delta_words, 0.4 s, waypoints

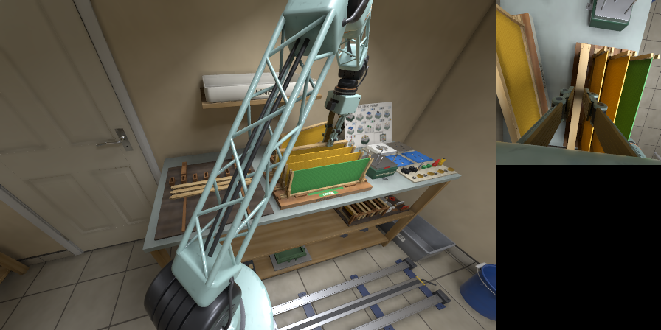R 427 425 777, 0 100 1, 25 1 -97, 24. Base. Head -106 37. Camera 629, 0 60 80, 100 0 0

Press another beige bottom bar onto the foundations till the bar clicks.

R up 13 near 2 tipaway 0 B500500500
